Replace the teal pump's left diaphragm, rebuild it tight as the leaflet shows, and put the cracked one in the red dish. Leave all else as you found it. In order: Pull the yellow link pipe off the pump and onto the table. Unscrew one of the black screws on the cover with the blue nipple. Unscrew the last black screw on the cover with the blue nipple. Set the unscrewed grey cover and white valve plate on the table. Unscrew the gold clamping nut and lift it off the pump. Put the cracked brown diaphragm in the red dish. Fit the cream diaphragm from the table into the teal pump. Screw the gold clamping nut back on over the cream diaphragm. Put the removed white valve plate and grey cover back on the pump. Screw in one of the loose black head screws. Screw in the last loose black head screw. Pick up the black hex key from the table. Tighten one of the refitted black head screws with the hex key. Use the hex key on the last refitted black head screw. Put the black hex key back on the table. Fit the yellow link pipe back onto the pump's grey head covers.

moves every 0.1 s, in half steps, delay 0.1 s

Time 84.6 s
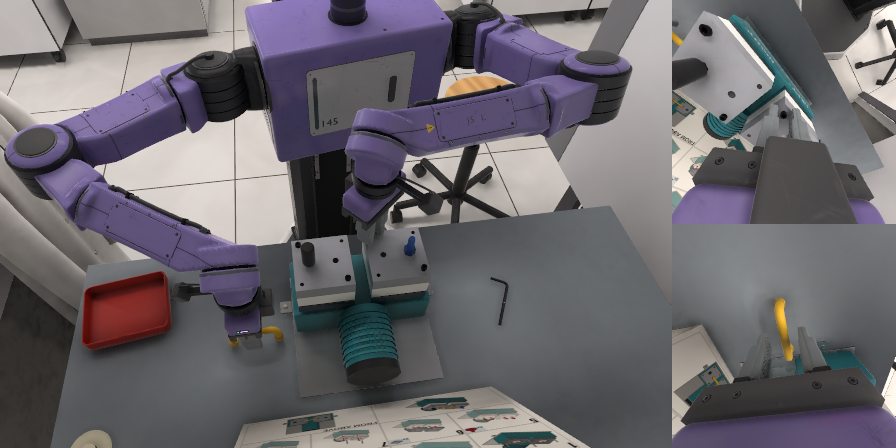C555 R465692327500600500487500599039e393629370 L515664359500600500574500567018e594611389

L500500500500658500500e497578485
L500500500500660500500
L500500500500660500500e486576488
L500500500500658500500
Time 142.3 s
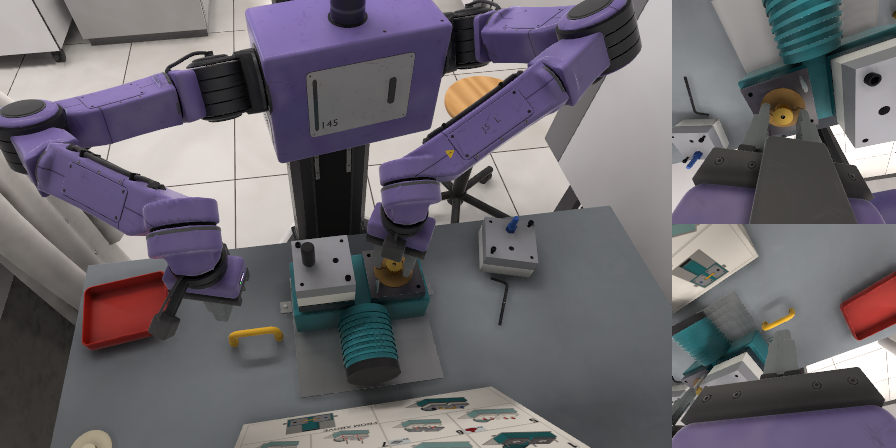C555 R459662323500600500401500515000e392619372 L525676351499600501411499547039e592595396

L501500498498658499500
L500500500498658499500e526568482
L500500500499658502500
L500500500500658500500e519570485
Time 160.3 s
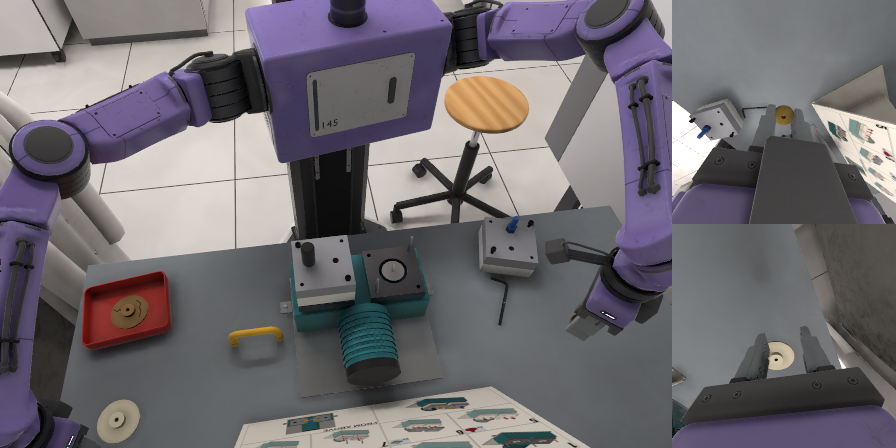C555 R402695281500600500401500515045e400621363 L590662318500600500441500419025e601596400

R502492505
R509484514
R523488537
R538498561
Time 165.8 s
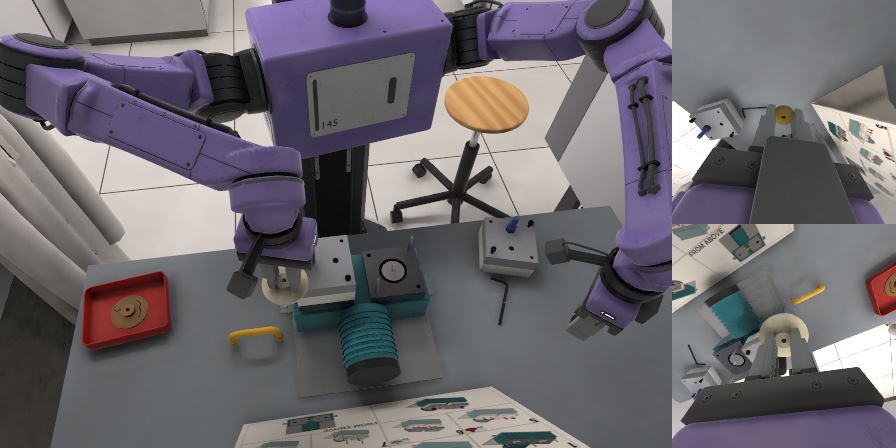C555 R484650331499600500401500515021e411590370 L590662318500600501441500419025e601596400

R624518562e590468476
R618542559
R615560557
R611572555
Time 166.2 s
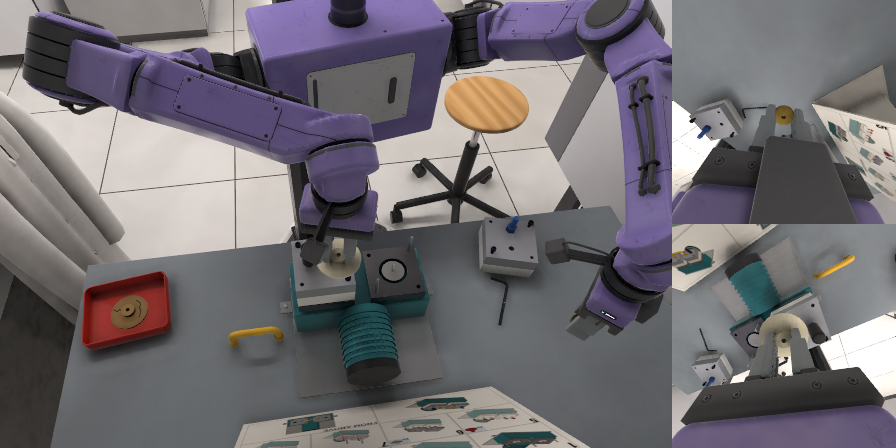C555 R504650341499600500401499515021e425584367 L590662318500600500441500419025e601596400

R601578552
R589578545
R566572533
R541562522
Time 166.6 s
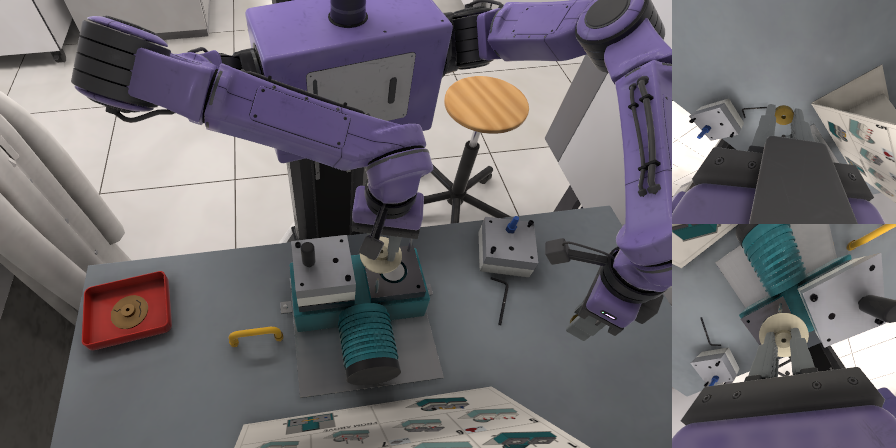C555 R520662349499600500401499515021e442583363 L590662318500600500441500419025e601596400

R521548511
R509536505
hold
hold
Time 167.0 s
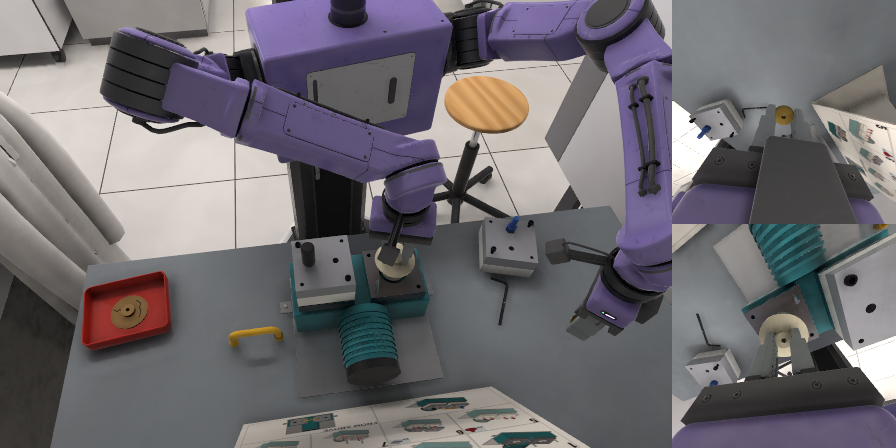C555 R526671351500600500401500515021e448585361 L590662318500600500441500419025e601596400

hold
R499500502
hold
hold
R500500500
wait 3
R500504500
R500506500e499508493
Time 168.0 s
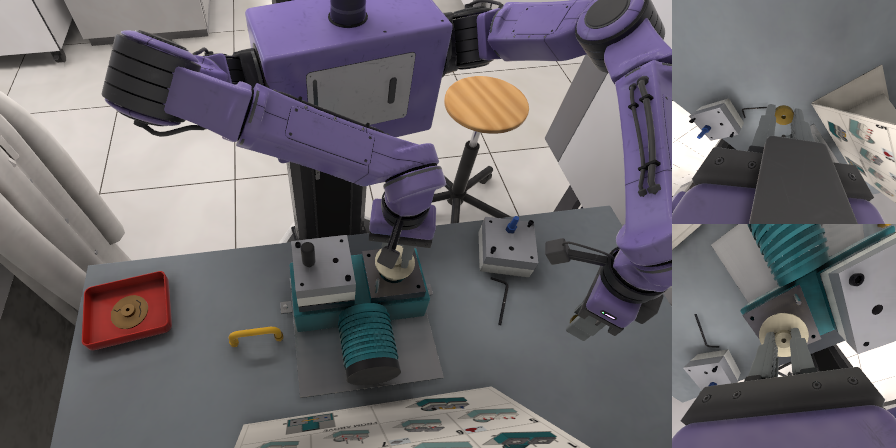C555 R526672351500600500401500515021e448585360 L590662318500600500441500419025e601596400

R500510500
R500512500
R500514500
R499516502
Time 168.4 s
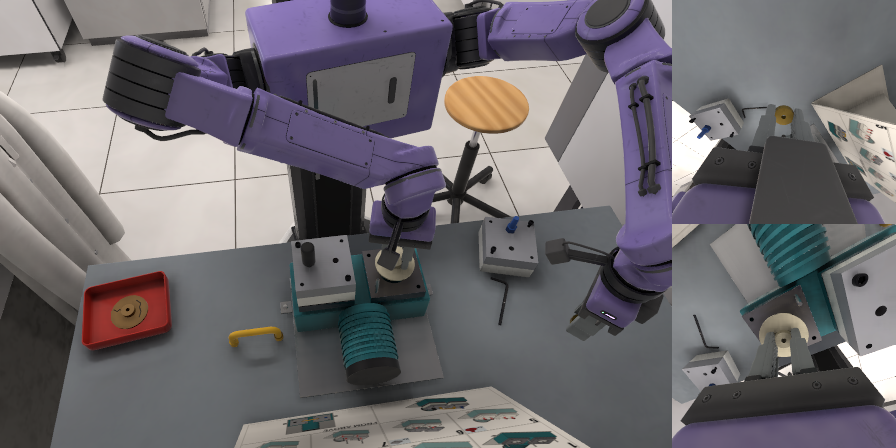C555 R526673351500600500401500515021e448586359 L590662318500600500441500419025e601596400

R499516502
R500516500
R500514500
R500514500
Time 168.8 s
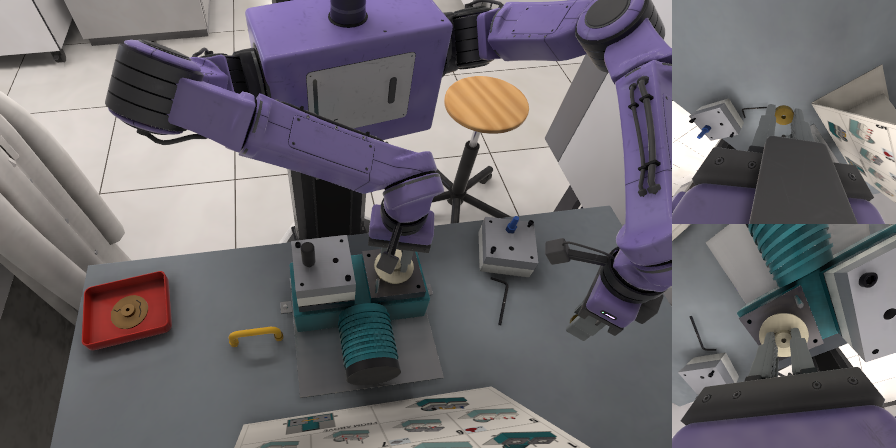C555 R526676352500600500401500515021e449587359 L590662318500600500441500419025e601596400

R500514500
R500514500
R500512500
R500510500
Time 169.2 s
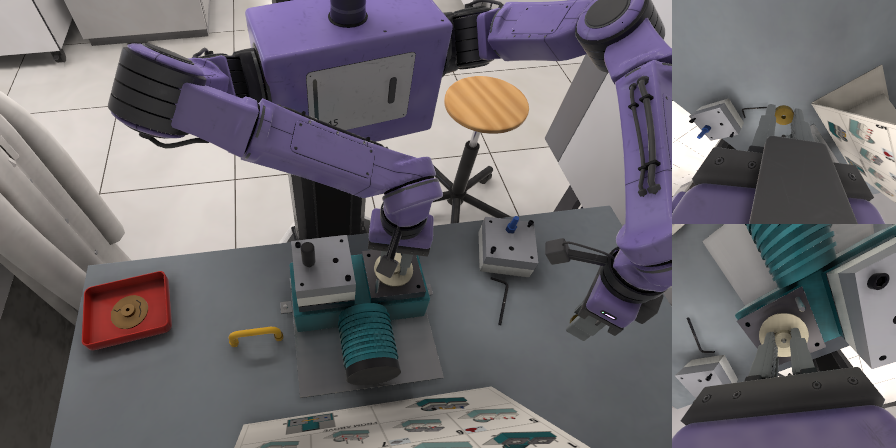C555 R526678351500600500401500515021e450588358 L590662318500600500441500419025e601596400

hold
hold
R500500500
hold
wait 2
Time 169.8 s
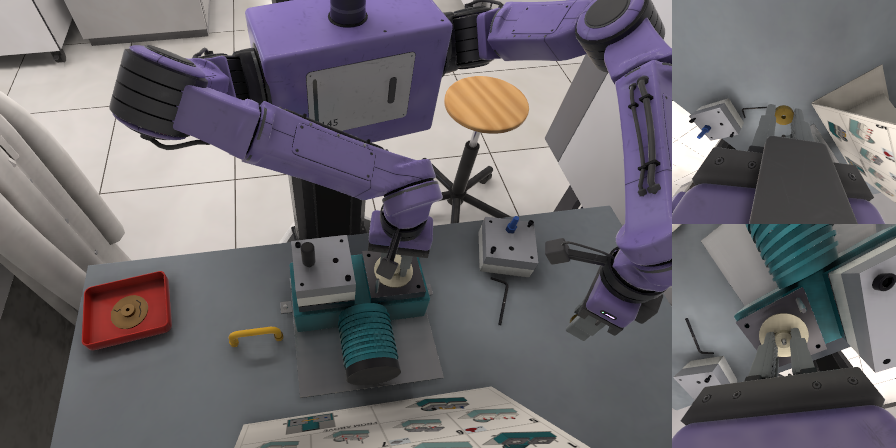C555 R526679351500600500401500515021e450588358 L590662318500600500441500419025e601596400

hold
hold
R499500502500500500523
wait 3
R500496500
R500490500
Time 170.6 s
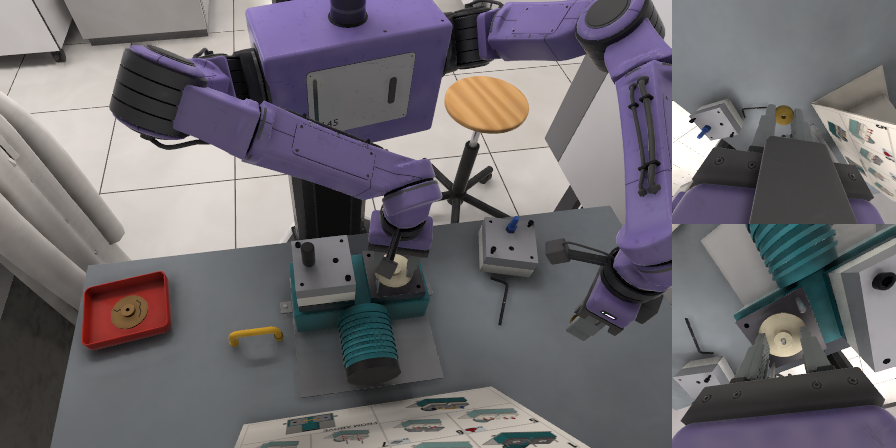C555 R526679352500600500401500515044e450588358 L590662318500600500441500419025e601596400

R500478500
R498462499
R494446499 L499496502
R480426491 L494490503
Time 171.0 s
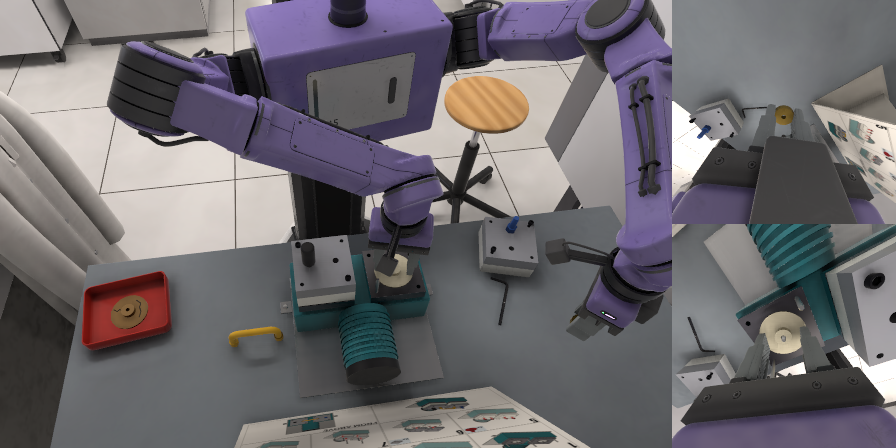C555 R526676351500600500401500515044e449587359 L590662318500600501441500419025e601596400

R461414484 L481484510500496500500
R437406473 L453484525500492500500
R416406466 L421488542500486500500
R399410460e397498531 L393498556500482500500
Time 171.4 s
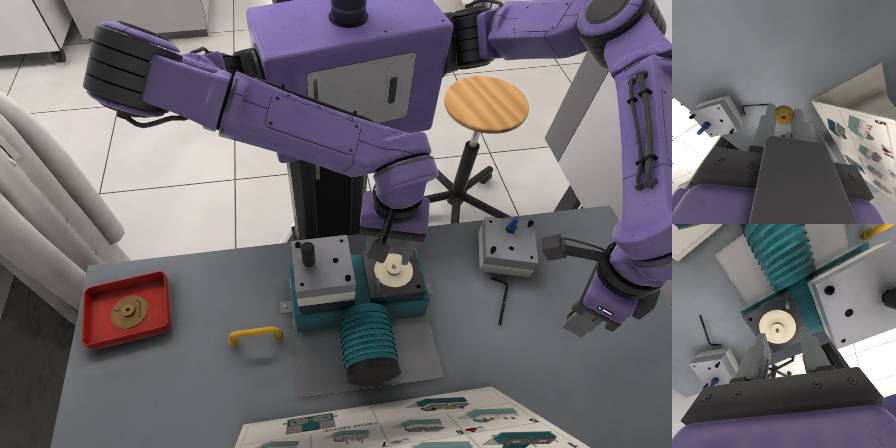C555 R521663349500600500401500515044e441583363 L588660319499600500443500418025e601594401

R388422456 L377506565500478500500
R381444452 L370514569502478501500e468456521
R375472449 L367516570502478501500e460458515
R372502447 L367518571502476501500e453462511
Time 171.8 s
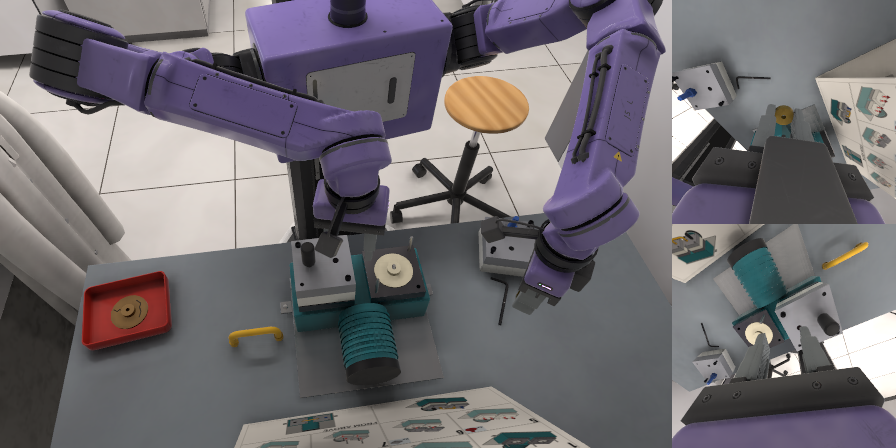C555 R504650342501600500401501515044e424584368 L569661329500600500452500412025e596586406

R370526446 L365516571502476501500e444462511
R370542446 L365516571502476501500e436464509
R370550446 L367516570500478500500e432468509
R372552447 L376518567500478500500
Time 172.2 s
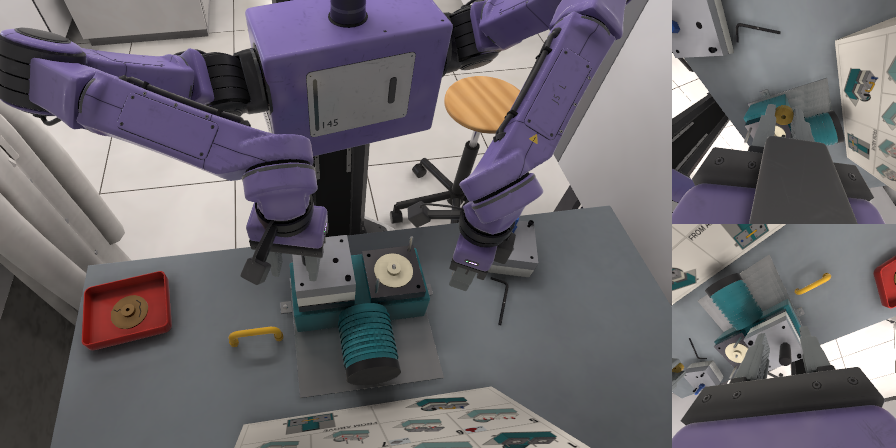C555 R483652333501600500401501515044e408592371 L547663340500600500464500407025e588579407

R381550450 L391524560500480500500
R404542460 L420532543
R429530471 L451538528501492503500
R461518484 L477536513
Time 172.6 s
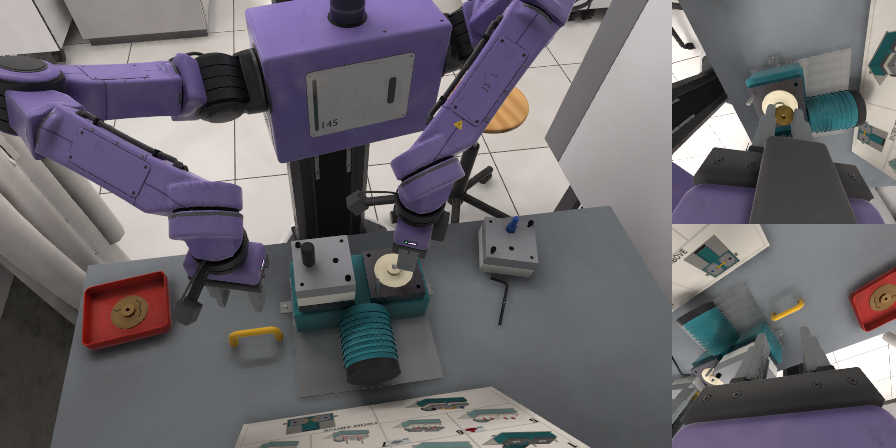C555 R464660325501600500401501515044e396604375 L529667350500600500475500403025e576576408

L493528505
hold
hold
hold
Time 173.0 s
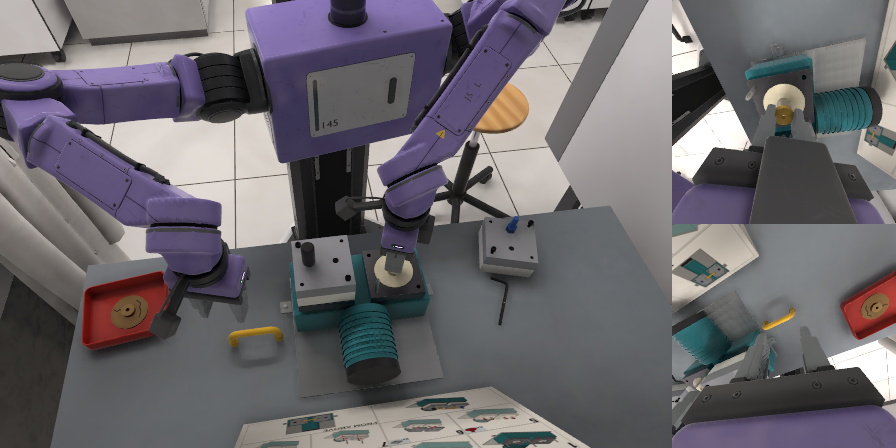C555 R459662323500600500401500515044e394607376 L526672351499600501476500403025e574576407

hold
R500500500
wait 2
L500504500
L500510500
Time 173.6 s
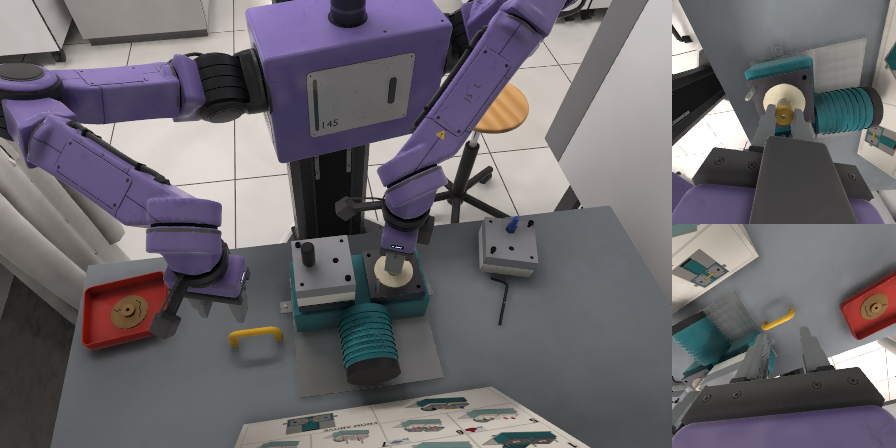C555 R459662323500600500401500515044e394606376 L526672351499600501476500403025e574576407

L502516501
R500500500 L502520501498500499500
L502518501
L500512500
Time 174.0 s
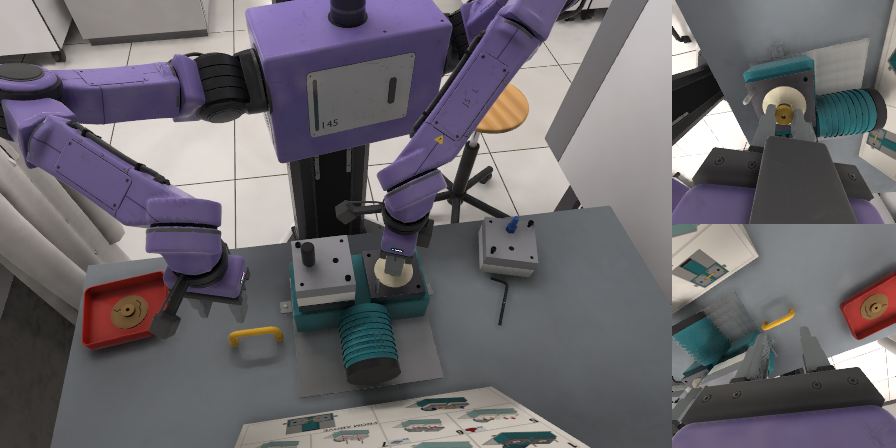C555 R459662323500600500401500515044e394606376 L526675351499600500476500403025e574577406

hold
hold
hold
L500502500500550500500e526518485
L502502501500600500500
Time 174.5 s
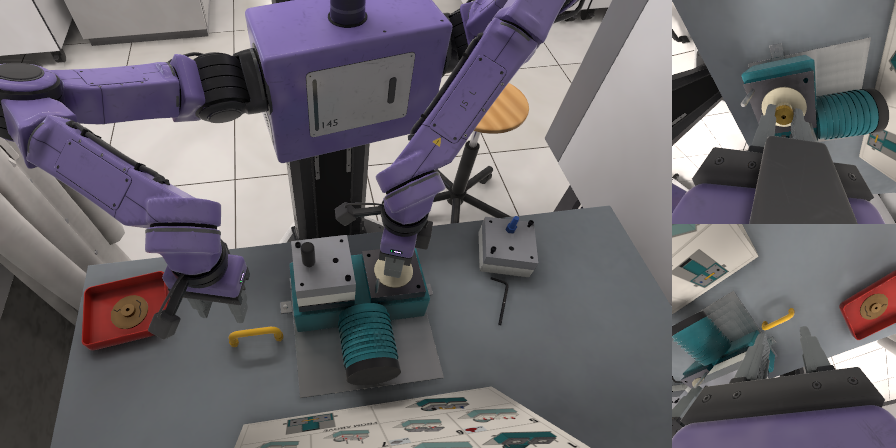C555 R459662323500600500401500515044e394607376 L526676351499600500476500403025e573577406

L502502501500638500500e566546465
L502502501500654500500
L502502501500658500500e566560465
L502502501500660500500
